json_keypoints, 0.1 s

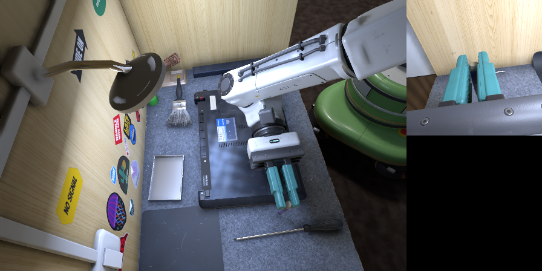R 912 -68 884, 67 73 -11, 73 -68 0, 14. Camera 1089 -46 1353, -34 -42 -84, -65 75 -11
{"arm": {"points": [830.8, -155.8, 896.8, 899.4, -56.8, 883.7, 924.0, -79.5, 883.7]}}

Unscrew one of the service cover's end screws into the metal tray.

{"arm": {"points": [829.2, -156.9, 893.3, 898.2, -58.4, 879.7, 922.0, -80.3, 879.8]}}
